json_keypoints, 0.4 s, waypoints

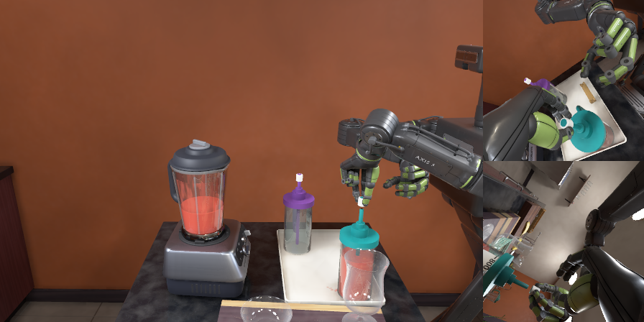R 386 219 1211, 90 43 -3, -43 90 6, 24, tips 15 27 124, 24 66 125, 6 66 125, -10 40 66, -22 39 60. L 480 264 1204, -1 6 -100, -1 100 6, 12, tips 15 -33 124, 23 -59 126, 6 -61 126, -10 -43 56, -22 -41 51. Base. Camera 815 1151 1604, -4 -95 -31, -100 4 -1
{"right": {"points": [277.5, 166.8, 1214.6, 395.0, 199.1, 1210.1, 376.0, 238.7, 1212.7], "thumb": [14.9, 27.3, 124.2], "index": [23.9, 66.3, 125.5], "middle": [6.3, 66.3, 125.4], "ring": [-9.8, 40.2, 66.0], "little": [-21.5, 38.8, 59.7]}, "left": {"points": [481.0, 257.6, 1323.8, 480.2, 280.3, 1204.9, 480.5, 248.6, 1203.1], "thumb": [15.2, -33.3, 124.4], "index": [23.5, -59.3, 125.9], "middle": [5.6, -60.7, 125.7], "ring": [-10.4, -42.9, 55.8], "little": [-21.8, -41.4, 50.9]}, "base": [0.0, 0.0, 0.000]}

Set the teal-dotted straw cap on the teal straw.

{"right": {"points": [277.3, 167.3, 1213.2, 395.1, 199.3, 1209.3, 375.8, 239.5, 1211.7], "thumb": [14.8, 27.5, 124.2], "index": [23.9, 67.2, 125.5], "middle": [6.2, 66.8, 125.4], "ring": [-9.8, 40.6, 65.8], "little": [-21.1, 38.9, 59.2]}, "left": {"points": [479.9, 257.2, 1311.8, 480.1, 274.4, 1192.6, 480.5, 254.5, 1191.4], "thumb": [15.9, -43.3, 121.4], "index": [23.1, -53.7, 124.4], "middle": [6.0, -54.0, 122.4], "ring": [-10.2, -42.4, 55.9], "little": [-21.4, -41.4, 50.9]}, "base": [0.1, -0.5, 0.001]}
